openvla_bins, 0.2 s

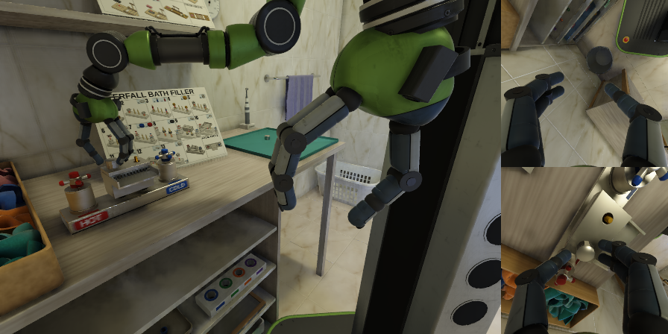R -335 -22 572, 8 93 36, 100 -6 -5, 39, tips 0 -28 145, 12 28 146, -12 28 147. L 69 31 223, -35 88 33, 93 31 17, 60, tips 0 39 145, 12 -38 146, -12 -38 146. Base. Camera 314, -2 -93 -36

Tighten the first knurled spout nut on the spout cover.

128 128 128 128 128 128 79 128 128 128 128 128 128 128 128 128 128 128 128 128 128 128 122 128 128 128 128 128 128 128 128 128 128 128 128
